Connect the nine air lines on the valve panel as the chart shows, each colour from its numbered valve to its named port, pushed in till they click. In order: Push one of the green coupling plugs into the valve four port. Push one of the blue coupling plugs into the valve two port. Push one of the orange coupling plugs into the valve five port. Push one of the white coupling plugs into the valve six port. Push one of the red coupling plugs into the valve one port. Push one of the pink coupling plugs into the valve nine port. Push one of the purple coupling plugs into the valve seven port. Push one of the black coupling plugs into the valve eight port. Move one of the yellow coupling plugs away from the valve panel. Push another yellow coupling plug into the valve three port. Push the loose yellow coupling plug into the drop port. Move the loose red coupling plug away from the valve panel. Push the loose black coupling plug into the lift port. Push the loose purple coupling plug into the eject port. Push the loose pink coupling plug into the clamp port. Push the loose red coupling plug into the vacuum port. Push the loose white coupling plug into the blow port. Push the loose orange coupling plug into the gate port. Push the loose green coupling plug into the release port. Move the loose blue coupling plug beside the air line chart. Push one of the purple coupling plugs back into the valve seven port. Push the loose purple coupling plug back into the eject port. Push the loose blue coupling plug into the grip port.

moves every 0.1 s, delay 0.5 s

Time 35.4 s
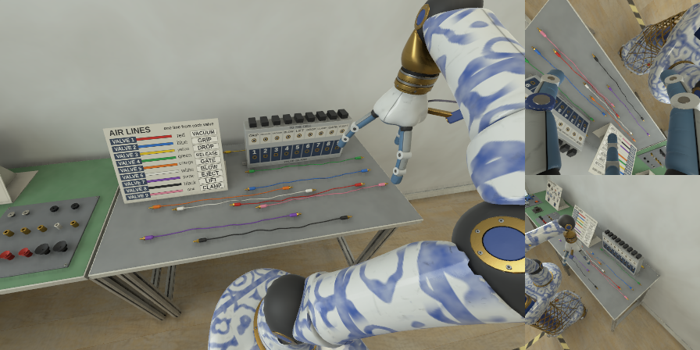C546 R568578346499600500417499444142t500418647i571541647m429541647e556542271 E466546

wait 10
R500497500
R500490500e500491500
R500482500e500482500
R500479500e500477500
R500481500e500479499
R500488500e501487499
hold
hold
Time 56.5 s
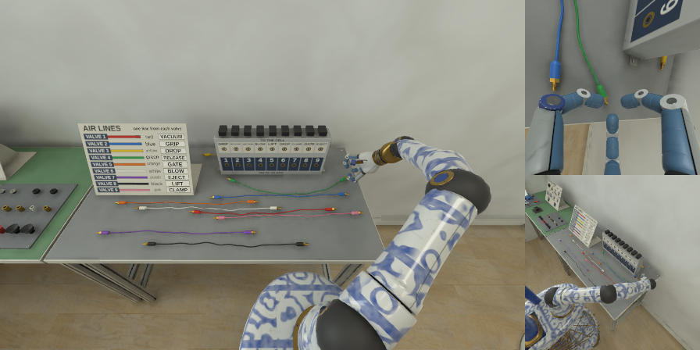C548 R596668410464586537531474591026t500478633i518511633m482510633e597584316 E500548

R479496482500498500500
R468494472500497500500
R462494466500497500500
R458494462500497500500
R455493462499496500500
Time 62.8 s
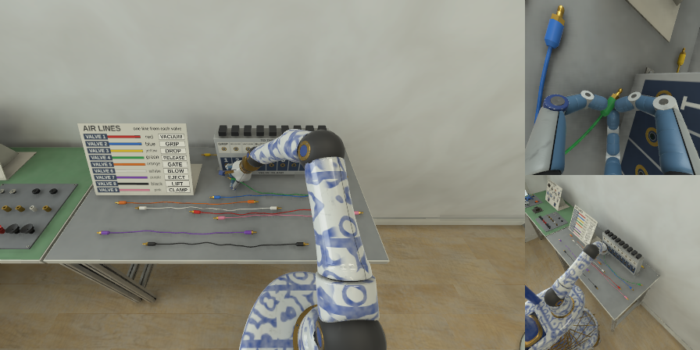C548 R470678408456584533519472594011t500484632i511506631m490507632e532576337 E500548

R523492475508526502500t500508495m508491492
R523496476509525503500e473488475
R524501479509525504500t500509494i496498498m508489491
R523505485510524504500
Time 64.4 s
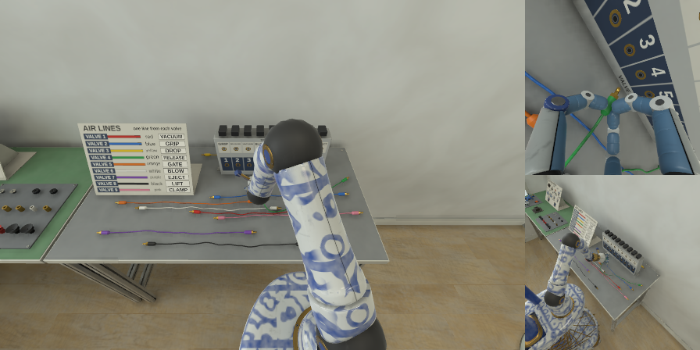C548 R499671399500565576586461533008t500484633i507504629m491507632e513558318 E500548

R502497521502511501500
R502497519502509500500t500510493i498498499m508488491
R501497517501506500500t500511492i497498498m509487490
R501498513t500509493i499499500m507488491
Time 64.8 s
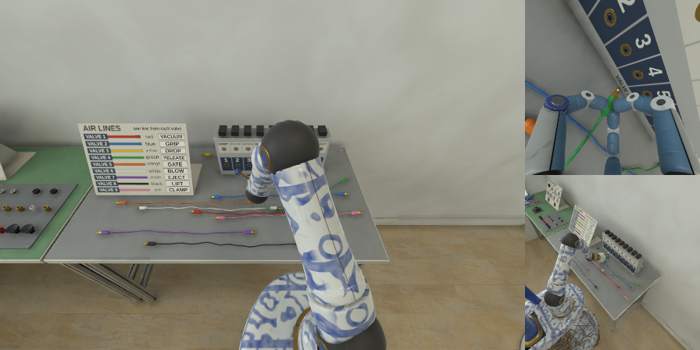C548 R499670402503564577588461529009t500484633i509505632m491507632e512558318 E500548

R501499511500501500500t500508494i500499500m505490493
R501498508
R500497506t500509494m506490493
R500496506t500510493m507489492
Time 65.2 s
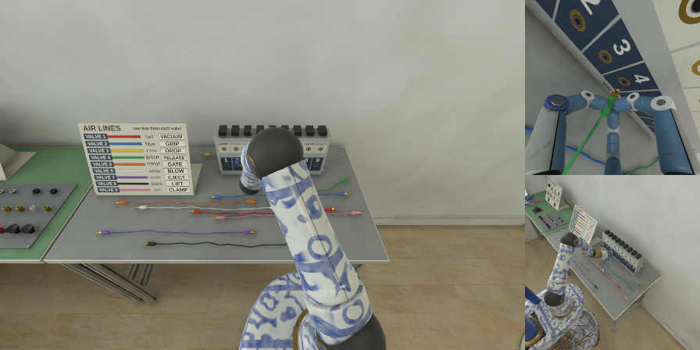C548 R501669410514563577591462515009t500484633i509505632m491507632e506562319 E500548

R500497507i492496493m509489491
Rt500511493i491495491m511488489
Ri493497494m511487489
R501499502i496498498m510487489
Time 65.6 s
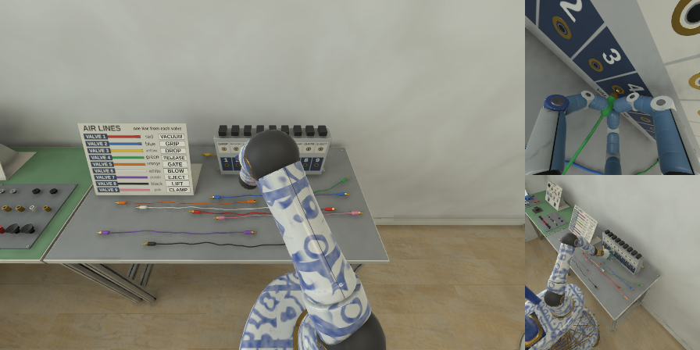C548 R501669414515563576591462514009t500484632i509505632m490507632e505564320 E500548

hold
Rt500509495i498499500m508490492
R501499501t500503498i499500500m503496497
R501500499502500500500t500499500i501500500m499500500
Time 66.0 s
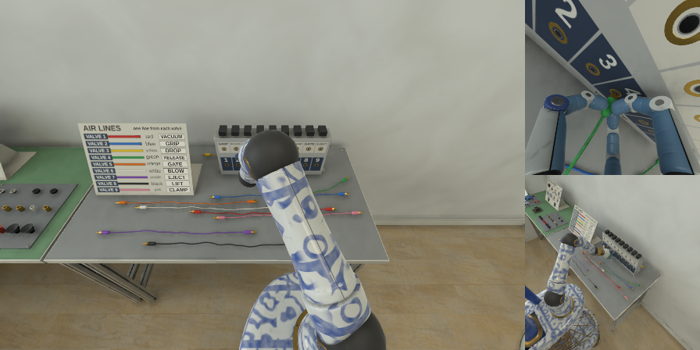C548 R500668416515563576591462514007t500484632i506503628m490507632e505564320 E500548

R502501496507498499500i501501500m499501500
R501502493512496499500t500498500i502501500m498501500
R499502491515494499500t500497500i503502500m497501500
R498503491517493498500m497501500
R498504491517492498500i503502501
R498503491517493499500t500501500i505503503m497502500
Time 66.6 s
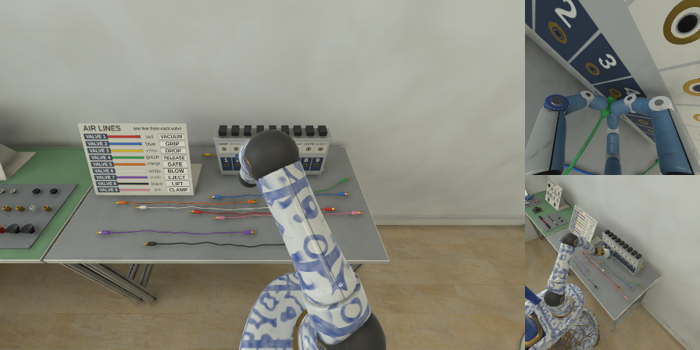C548 R501668415515562577591462514007t500483632i506503628m490507633e505564320 E500548

R499503491517493499500i505503504m498501500
R499503492516493498500i505503503
R499503495510496499500i503502502m499500500
hold
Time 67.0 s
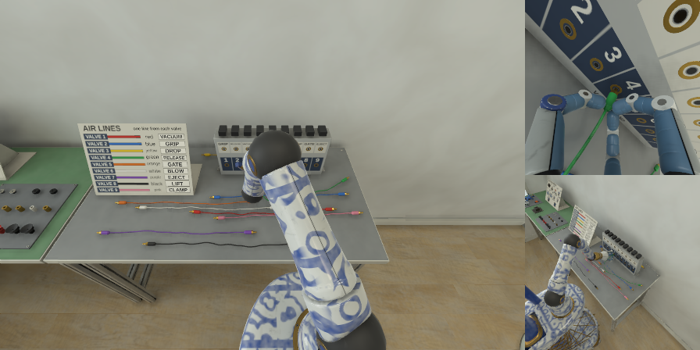C548 R501669413510546588589457512013t500480633i508505628m487508633e506567323 E500548

R500500499i501501501
hold
Rt500503500i498499501m502498500
Rt500505500i496498500m504497500
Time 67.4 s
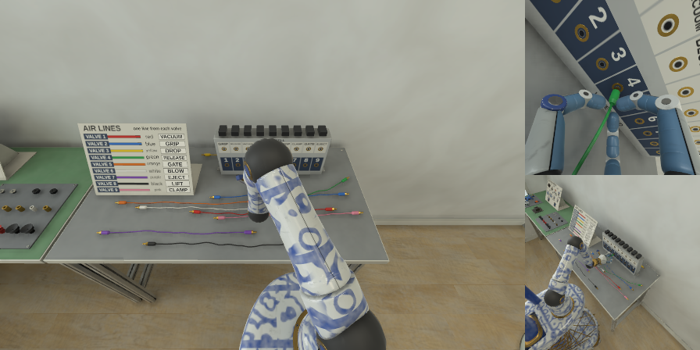C548 R500669409501524597587452511019t500481633i513508631m485509633e503575328 E500548

Rt500505500i496497500m504497500
Rt500504500i496497500m505498500
Rt500504500i496497500m505498500
Rt500504500i496498500m505498500
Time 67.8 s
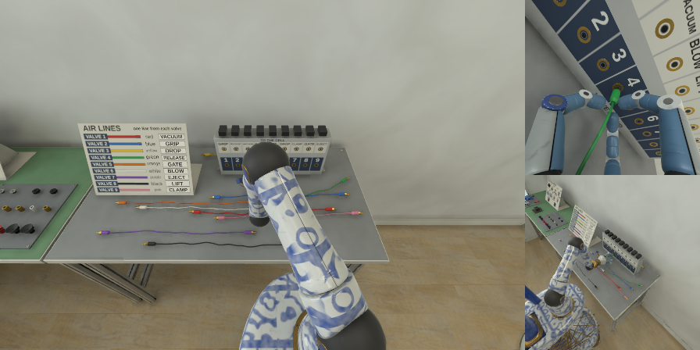C548 R500669409500521598587451510020t500481633i515509632m484509633e503577328 E500548

Rt500504500i495498500m505497500
Rt500505500i495498500m505497500
Rt500505500i495497500m505497499
Rt500501499i495497499m501499498
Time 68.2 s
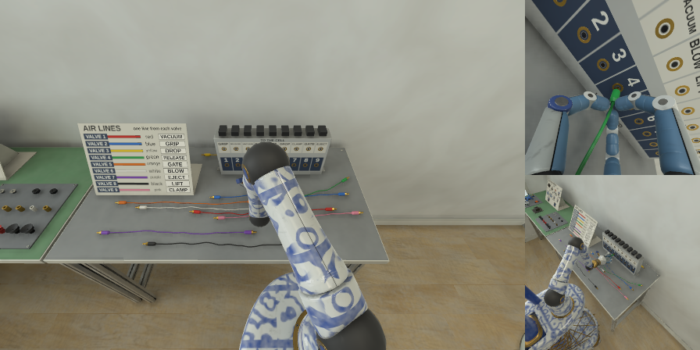C548 R500669409500521598587451510009t500487633i511506633m489506633e503577328 E500548

Ri494496499m501499498
Rt500507495i493496493m509494493
Rt500516489i483490482m520488482
Rt500522481i476486469m528484469
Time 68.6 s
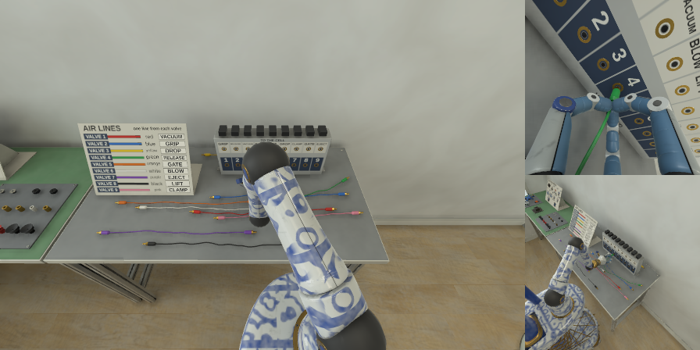C548 R500669409500521598587451510001t500491634i506504634m492505634e503577328 E500548

Rt500523479i474485465m529483465
hold
hold
R500500504
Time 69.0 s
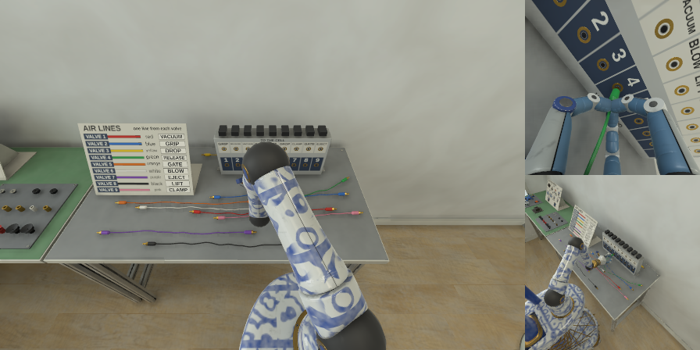C548 R500669409500521598587451510000t500492633i504502633m492504634e503577328 E500548

R501499507
R501499509i474484466
R501499511
R500499512
R501498514
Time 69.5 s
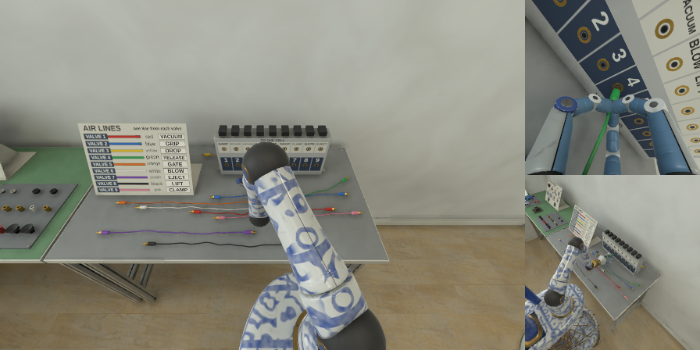C548 R500669409500521598587451510000t500493632i503503633m493505633e503577328 E500548

R501498516
R501499516
Ri474484467m529482467
R501500512
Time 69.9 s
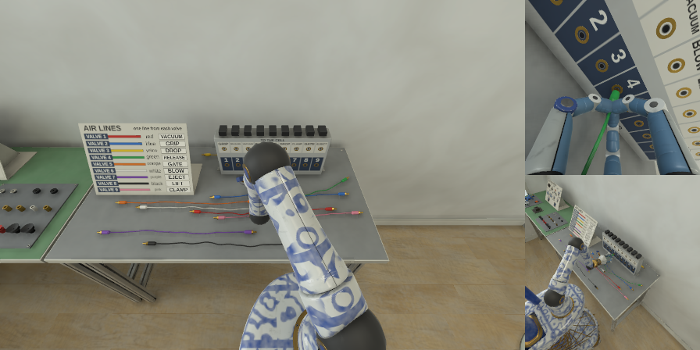C548 R500669411500521598587451510000t500493632i503503632m493505633e503578329 E500548

hold
hold
R500499507t500520483i477486471m527484471
R500499502t500507492i490493487m514491486
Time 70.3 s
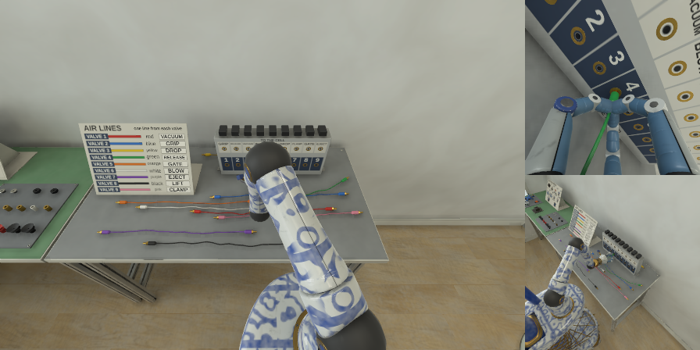C548 R500669413500521598587451510000t500493632i503503632m492505632e504578330 E500548

R500499500t500492500i508504498m496502498
R500500498t500486501i515508501m489506500
R500500497t500485503i517510502m488507502
R499498495i511506502m490506502
R499489489t500498501i504502501m497502501
R499480481t500501500i500500501e498478485
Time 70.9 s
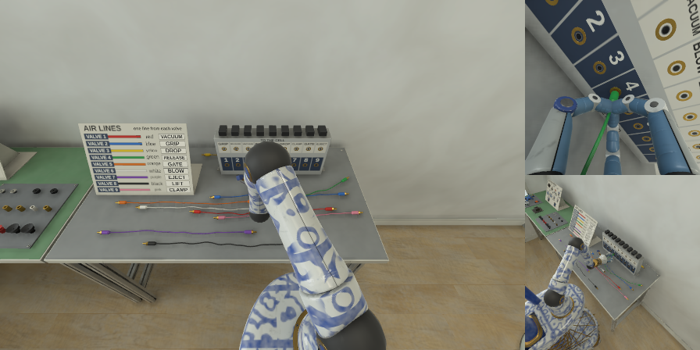C548 R500669412500521598587451510000t500492631i503503632m492505632e504577329 E500548

R498472470498498497500t500502500e499467476
R495470464495495494500
R490479471491489488500
R485490483487484483500
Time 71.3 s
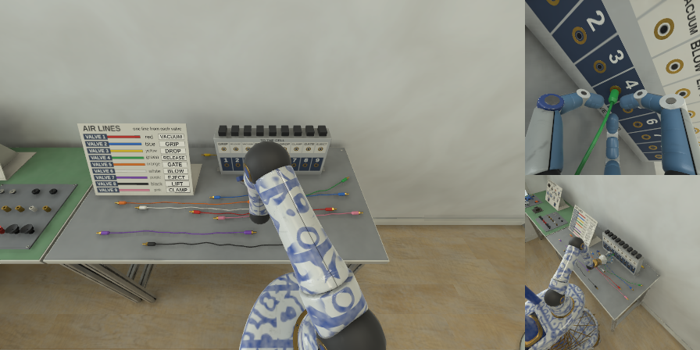C548 R500668410500521598587451510028t500477633i518511632m481511632e503577328 E500548

R482499493484481481500
R482501497484480482500
R483502498484478485500
R484502498483476487500
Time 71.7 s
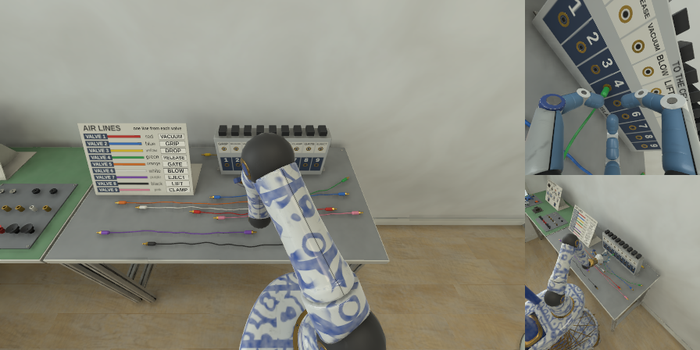C548 R498658399498524597584448515027t500479633i519511633m481511633e504564320 E500548

R484502499482475488500
R485502499483475489500
R486502500485476492500
R488503500486477494500
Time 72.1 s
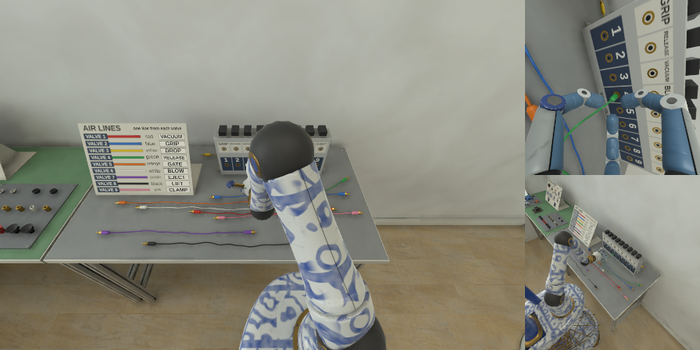C548 R491657394483545587562436545027t500479633i519511633m481511633e509553311 E500548

R489502501488478495500
R488499503489477496500
R487498504489475498500
R486498504489473499500
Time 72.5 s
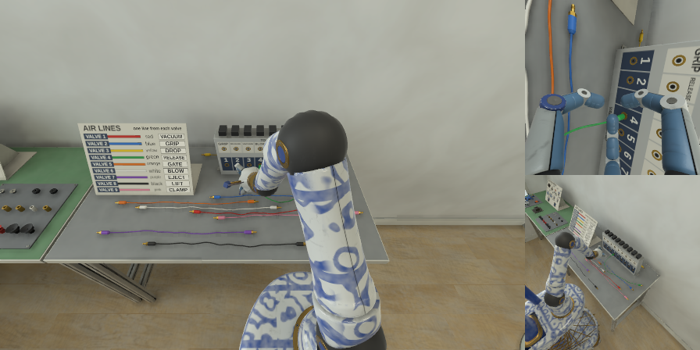C548 R483659393467568565530442576027t500479633i519511633m481511633e520548310 E500548

R484501502490471500500
R482503501491470502500
R483505500492470502500
R483507500494471502500
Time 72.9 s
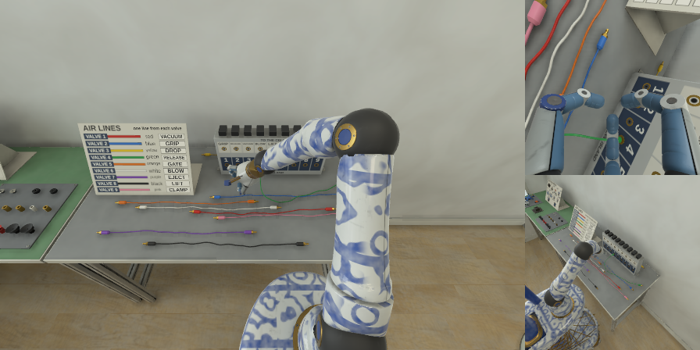C548 R478662392458582539497456590027t500479633i519511633m481511633e547557323 E500548

R483510499496473503500
R488515499498481502500
R494517499499490501500
R497511499500496501500
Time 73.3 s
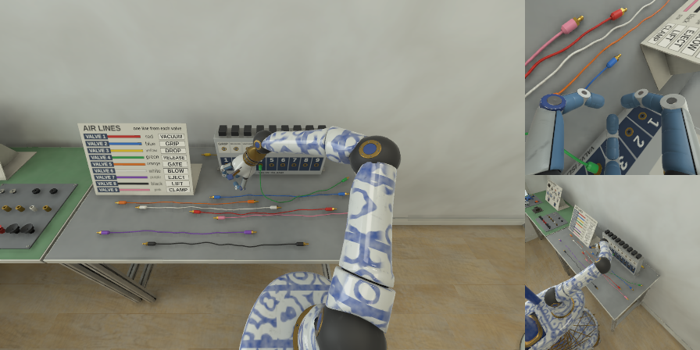C548 R471662392450586508460469586027t500479633i519511633m481511633e561582337 E500548

hold
R500500500500500500500
hold
hold
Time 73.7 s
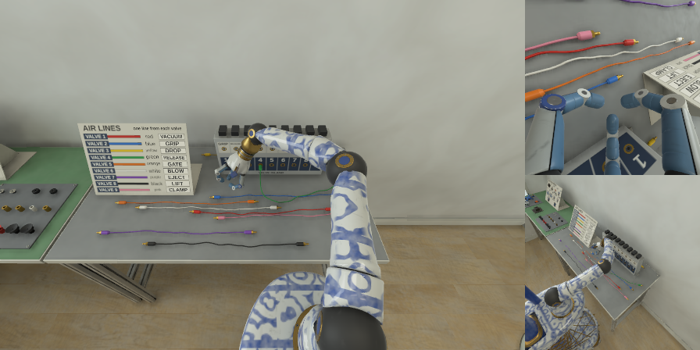C548 R465666390449584483432473568027t500479633i519511633m481511633e552598344 E500548

R493506498500503500500t500499500i501500500
R485512495500506500500
R480516494500508500500
R480517494500509500500
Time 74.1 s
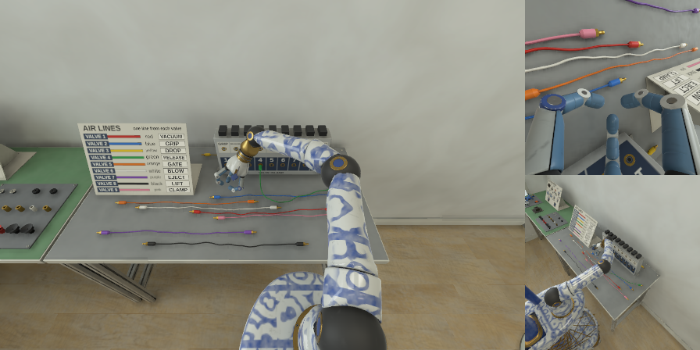C548 R464669390449584480430472565027t500479633i519511633m481511633e551601345 E500548

R481519494500508500500
R484521495500506500500
R490520497500504500500
R495516499
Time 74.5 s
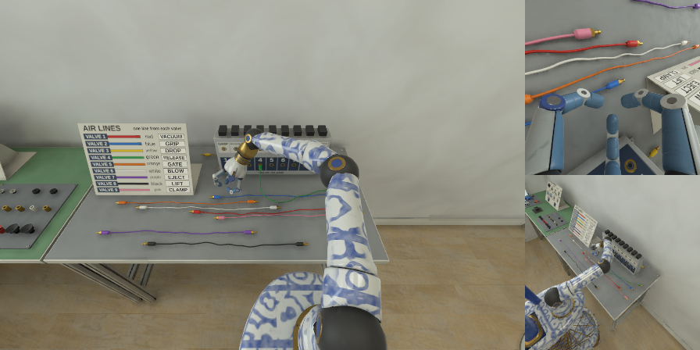C548 R461672389448584482432473568028t500478633i519511633m481511633e550601345 E500548

R499509500
hold
hold
hold
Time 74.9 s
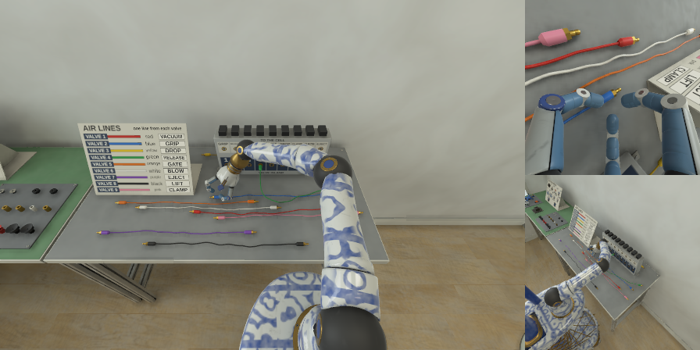C548 R454680387447584488440473575028t500478633i519511633m481511633e546603346 E500548

R500503501
R499504501502499500500
hold
hold
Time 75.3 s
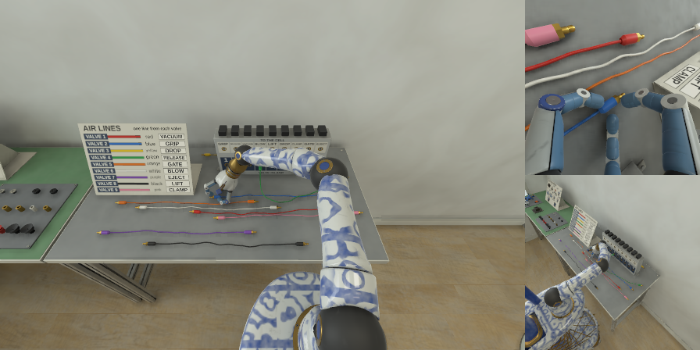C548 R452684387447584488441473576028t500478632i519511633m481511633e544604346 E500548

R500503501501500501500
Rt500503501i497499500m502499500
R500502501t500509501i492496500m504497500
R500501501t500505500i495498500e504503500
R500502500t500500499i495497500m504497500e505503500
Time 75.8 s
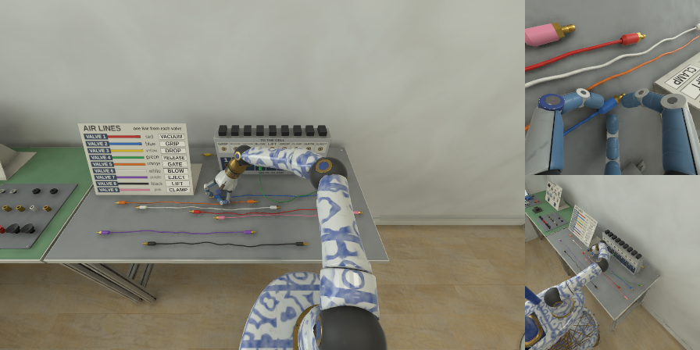C548 R452684387447584489441473576028t500478632i519511633m481511633e544604346 E500548

R500503499i496498500m505498500e504502500
R500502498m505498500e503502500
Rt500502500i497498498m503499498e502502500
Rt500504499i495496496m504498496
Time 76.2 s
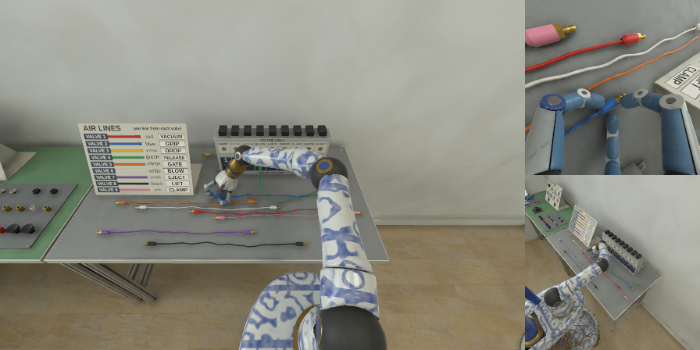C548 R452684387447584489441473576024t500480634i517510633m483510633e544604346 E500548

Rt500504499
Rm503497497
Rt500504498i496498498m503496497
Ri496498499m504496497
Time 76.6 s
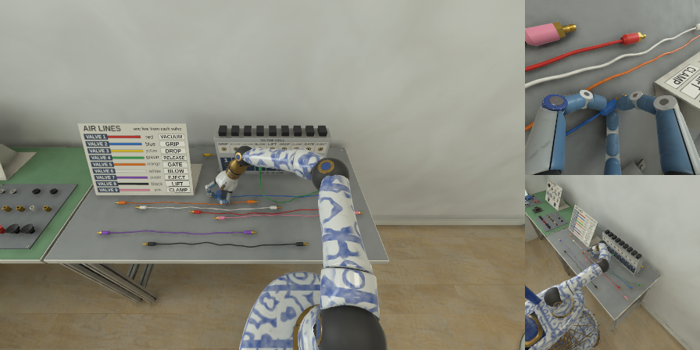C548 R452684387447584489441472576015t500482632i512508633m488507633e545605346 E500548

Rt500505498i496498499m505495497
Ri496498499m506495496
Rt500506497i495498498m507494495
Rt500507496i495497498m508494494
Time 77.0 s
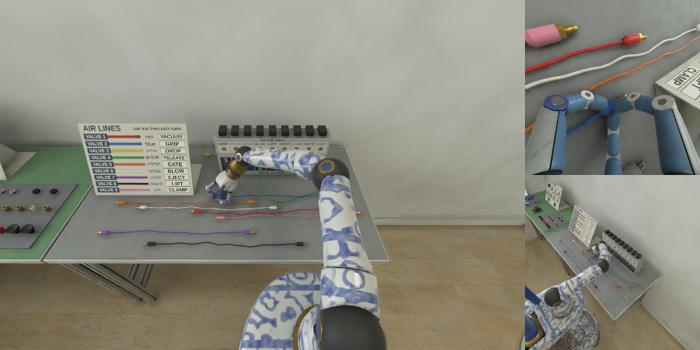C548 R452684387447584489441472576011t500484632i510505630m489508632e546605346 E500548

hold
Rt500508496m508493494
hold
R500500500t500509495i495498499m510492493
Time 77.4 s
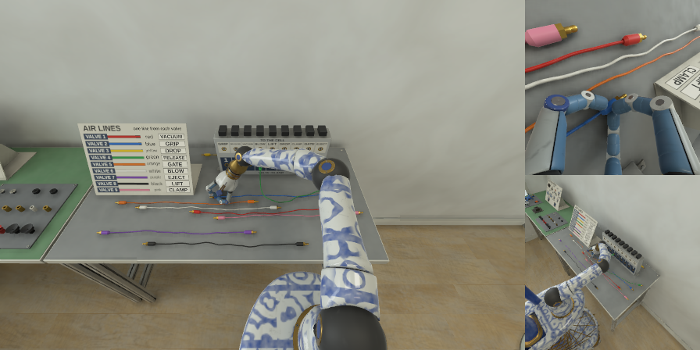C548 R452684387447584489441472576009t500484632i507504629m489508632e546605346 E500548

R505491501t500510493i494497497m512491491
R511479502500501500500t500510494
R517469502500508499500t500508495i498500501m507492494
R519468501500516497500t500505497i503503505m502493497
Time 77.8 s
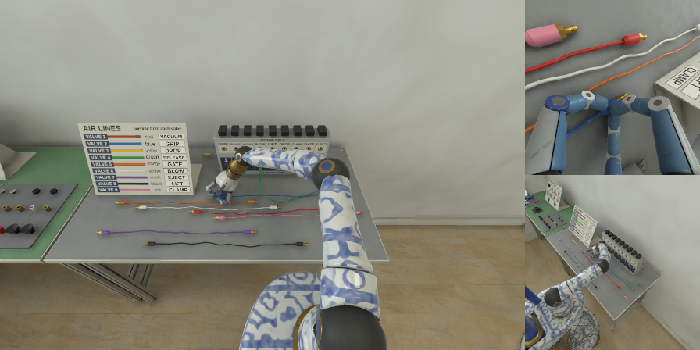C548 R452684387447584489441472576007t500484633i505502627m490508632e546605346 E500548

R516475499500521496500t500504498i505504506m500493498
R511484498500523495500m500494498
R508489498501524496500t500503498m500494498
R507490498502525496500i505503505m500495498
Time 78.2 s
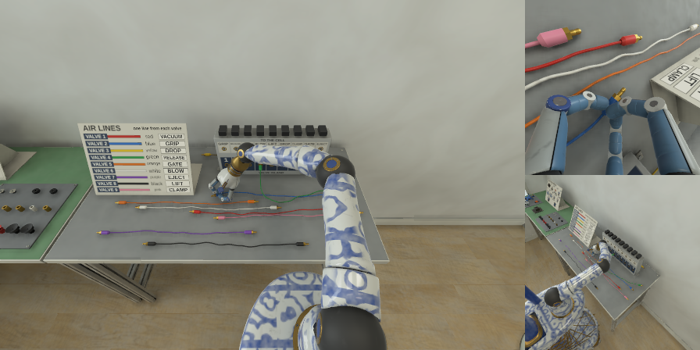C548 R456679387447584491442472577002t500486633i500499624m494510632e548602345 E500548

R507491498502525497500t500502498
R507491498503524498500t500502499i504503504m500496498
R507492497504524499500t500501499
R507493497505525499500i502502502m500497498
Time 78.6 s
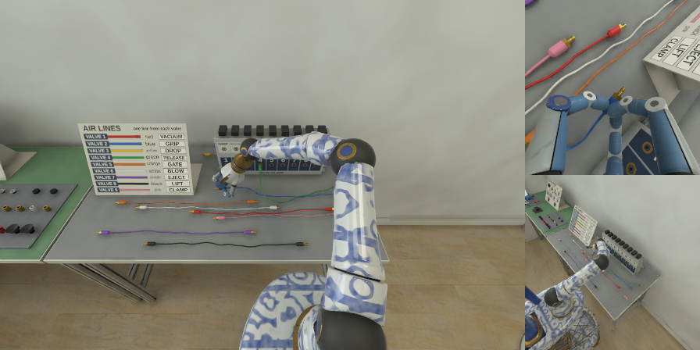C548 R462670388452587507467474591003t500486633i502500626m493510633e552584340 E500548

R507495497506525500500
R507497498506524501500t500503499m503497498
R507499498506523502500t500504497i498499499m505497496
R507500498507523503500t500505497i497498498m506497496
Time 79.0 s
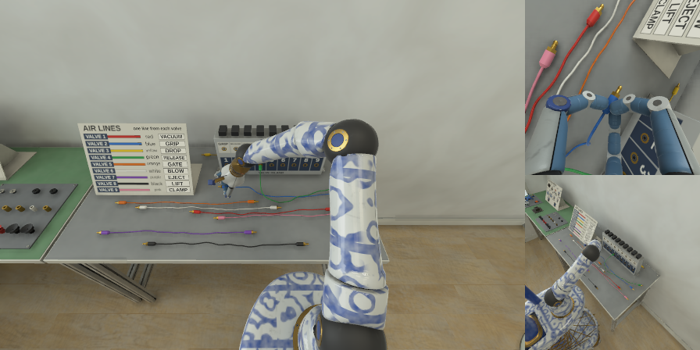C548 R465666388460588526500471596007t500485634i505503629m491509633e543566330 E500548

R506500498508523503500
R507499499508523504500
R508500500509523505500t500504498i498499500m504496497
R508501500510523506500i500500501e441528458
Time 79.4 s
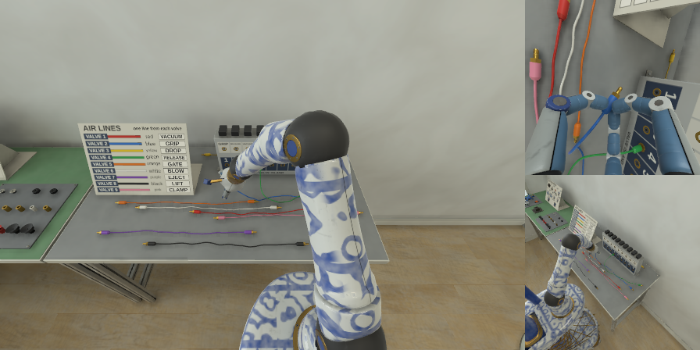C548 R469664387471584545533464587008t500485634i507504631m491509633e521552316 E500548

R507504504510523507500t500503498m502496498
R506508510510522507500i501501501m501496498
R506514523508517505500t500502498m500496498
R503519534506511503500i502502502m500496499
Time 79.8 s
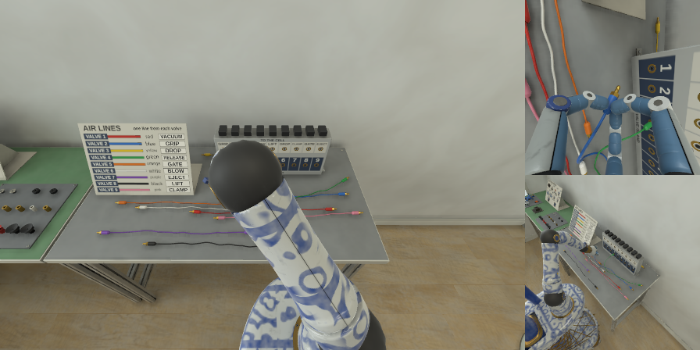C548 R472663387482577561562460568006t500485633i506503630m493510632e496552299 E500548

R502516536t500502499i501501501m500496499
R501510529i499500500m502496498
R501505517500500499500t500503498i498499499m503496497
R500503507
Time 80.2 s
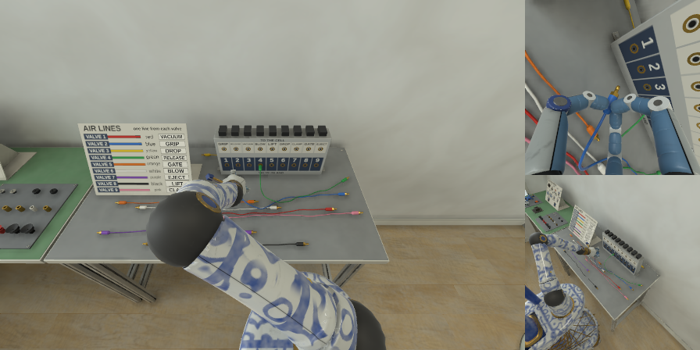C548 R475665390495567574583462540007t500485633i506503630m493510632e476564286 E500548

Ri500499499m502497498
hold
hold
hold
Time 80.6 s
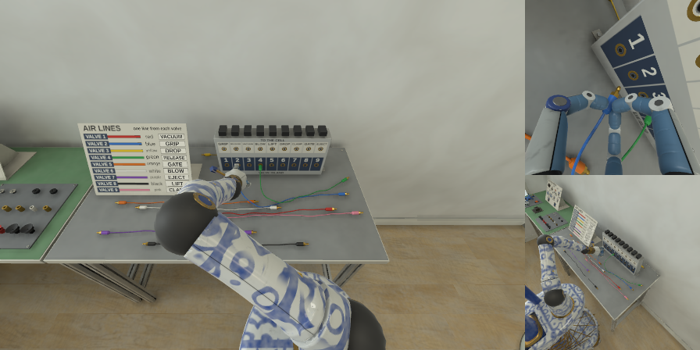C548 R476669404499564577587462533008t500485634i507504631m492509633e472575294 E500548

hold
R499501499i500501501
hold
R500500500
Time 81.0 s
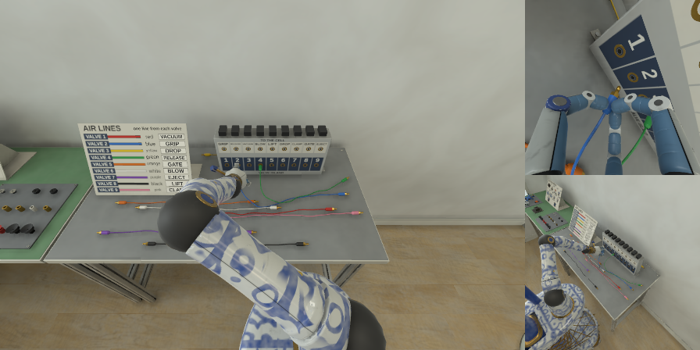C548 R476670405499564576586462533007t500485633i507503631m492509633e472576295 E500548

hold
hold
R499499504501506501500
R499497507502511501500
R498497509502513500500
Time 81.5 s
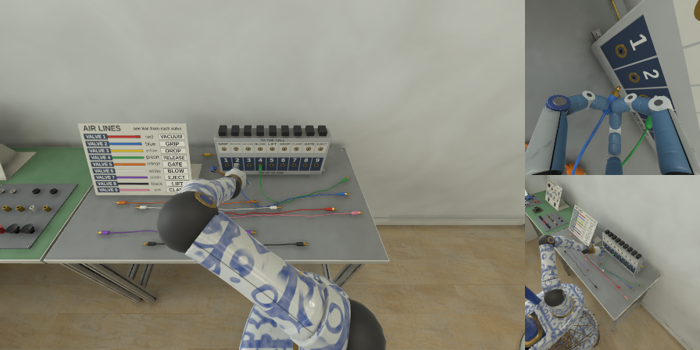C548 R475670404499564576586462533007t500485633i507504631m492509633e472576295 E500548

R499497509502513500500
R499497511502512500500
R499498512501509500500
R499499511501505500500
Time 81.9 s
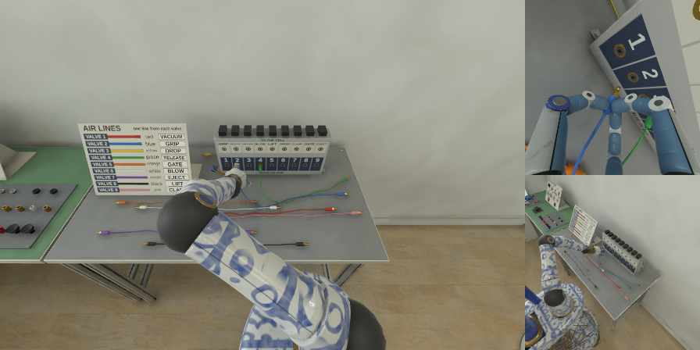C548 R475670405501564577588462530008t500485633i507504631m492510633e471577295 E500548

R500499510
R500499507503500500500
R501499504506500500500
R501497503507500500500
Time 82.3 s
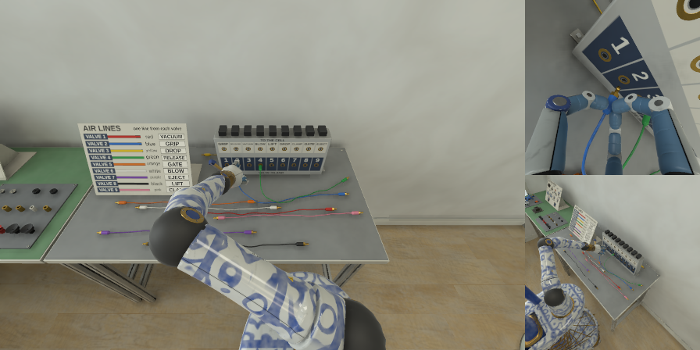C548 R475668409515562577592462513008t500485633i507504631m492510633e466585293 E500548

R500497503506500500500
R501498503504500500500
hold
R500499501501500500500
